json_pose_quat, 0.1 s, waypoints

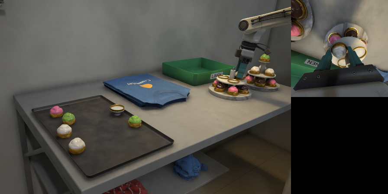R 565 -497 95, 12 6 -99, -45 89 0, 51. Base. Camera 196 719 410, 57 -74 -36, -78 -62 5
{"arm": {"position": [0.565, -0.497, 0.095], "rotation": [0.068, -0.231, 0.970, 0.017], "gripper": 0.051}, "base": [0.000, 0.000, 0.000]}

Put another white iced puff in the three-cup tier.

{"arm": {"position": [0.567, -0.491, 0.142]}, "base": [0.001, -0.001, 0.000]}
